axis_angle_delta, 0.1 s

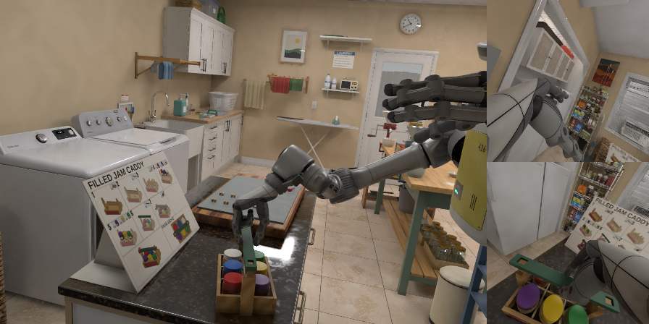R 647 146 1064, -7 24 -97, 97 26 0, 12, tips 15 30 134, 17 67 135, 7 48 67, -11 47 60. L 391 470 1434, 86 -37 -34, -49 -78 -40, 104, tips 9 10 133, 25 -112 135, 6 -113 135, -11 -113 131. Base. Camera 498 975 1465, 20 -95 -23, -97 -23 9

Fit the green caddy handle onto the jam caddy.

right position: 0.0 0.0 -0.6; gripper: 0.0; thumb: 0.0 1.1 -0.3; index: 0.1 -1.0 -0.3; middle: 0.0 0.0 0.0; ring: 0.0 0.0 0.0
left position: 0.0 0.0 0.0; rotation: 0.68 -0.74 -0.04 0.1
base: 0.0 0.0 0.0
